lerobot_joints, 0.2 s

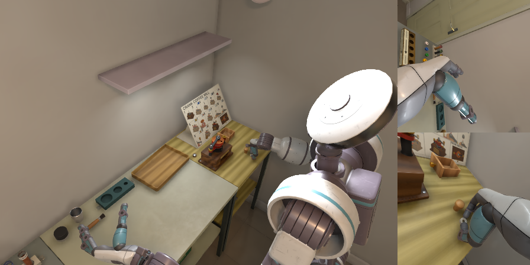R joints 2 44 -2 119 7 -87 74, 495 -486 803, 0 0 -100, 59 -80 0, 5, tips 24 38 133, 27 73 135, 9 54 86. L joints 15 20 48 134 49 -66 97, 540 543 1252, 88 -47 11, -47 -80 36, 119, tips 21 14 152, 30 -130 154, 6 -130 154. Torso joints 529. Base. Camera 38 754 2001, 46 -63 -63, -79 -62 4
{"right_j1.pos": 1.7, "right_j2.pos": 43.8, "right_j3.pos": -1.5, "right_j4.pos": 119.5, "right_j5.pos": 6.7, "right_j6.pos": -86.5, "right_j7.pos": 73.6, "right_grip.pos": 4, "right_thumb_x.pos": 24.2, "right_thumb_y.pos": 38.0, "right_thumb_z.pos": 133.2, "right_index_x.pos": 26.8, "right_index_y.pos": 73.3, "right_index_z.pos": 135.4, "right_middle_x.pos": 8.7, "right_middle_y.pos": 53.8, "right_middle_z.pos": 86.1, "left_j1.pos": 15.3, "left_j2.pos": 20.0, "left_j3.pos": 48.0, "left_j4.pos": 133.7, "left_j5.pos": 49.1, "left_j6.pos": -66.3, "left_j7.pos": 97.2, "left_grip.pos": 100, "left_thumb_x.pos": 21.4, "left_thumb_y.pos": 13.5, "left_thumb_z.pos": 151.9, "left_index_x.pos": 29.9, "left_index_y.pos": -129.6, "left_index_z.pos": 153.6, "left_middle_x.pos": 5.8, "left_middle_y.pos": -130.1, "left_middle_z.pos": 154.5, "t1.pos": 529.2, "forward.pos": 0.0, "left.pos": 0.0, "turn_left.pos": 0.0}

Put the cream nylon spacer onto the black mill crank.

{"right_j1.pos": 1.8, "right_j2.pos": 43.9, "right_j3.pos": -1.4, "right_j4.pos": 119.7, "right_j5.pos": 6.9, "right_j6.pos": -86.8, "right_j7.pos": 73.6, "right_grip.pos": 0, "right_thumb_x.pos": 24.4, "right_thumb_y.pos": 43.5, "right_thumb_z.pos": 131.1, "right_index_x.pos": 27.1, "right_index_y.pos": 69.0, "right_index_z.pos": 133.7, "right_middle_x.pos": 8.7, "right_middle_y.pos": 53.9, "right_middle_z.pos": 82.9, "left_j1.pos": 15.4, "left_j2.pos": 20.0, "left_j3.pos": 48.0, "left_j4.pos": 133.7, "left_j5.pos": 49.1, "left_j6.pos": -66.4, "left_j7.pos": 97.2, "left_grip.pos": 100, "left_thumb_x.pos": 21.3, "left_thumb_y.pos": 13.5, "left_thumb_z.pos": 151.9, "left_index_x.pos": 29.9, "left_index_y.pos": -129.5, "left_index_z.pos": 153.6, "left_middle_x.pos": 5.8, "left_middle_y.pos": -130.1, "left_middle_z.pos": 154.5, "t1.pos": 529.0, "forward.pos": 0.0, "left.pos": -0.1, "turn_left.pos": 0.0}
